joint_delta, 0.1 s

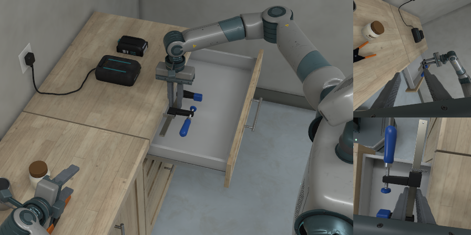R joints 88 64 -98 91 -87 80 -64, 591 -476 937, -4 6 -100, 100 0 -4, 19. L joints 61 26 -36 71 106 -82 -158, 729 72 1114, -1 -90 -43, -18 -42 89, 60. Torso joints 757. Camera 228 842 2224, 19 -69 -70, -96 -28 2

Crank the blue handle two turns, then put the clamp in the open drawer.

R495554481512467500465481 L502500500501501499502500 T497
